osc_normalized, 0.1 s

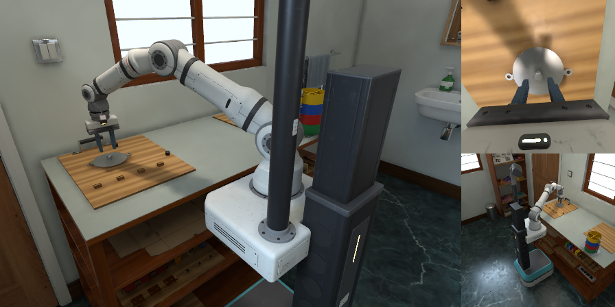R 695 292 71, 0 -1 -100, 8 100 -1, 38. Base. Camera -424 579 541, 69 -57 -43, -64 -77 -1

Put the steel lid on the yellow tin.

[-0.002, -0.001, -0.031, 0.000, 0.000, 0.000, 0.30, 0.000, 0.000, 0.000]
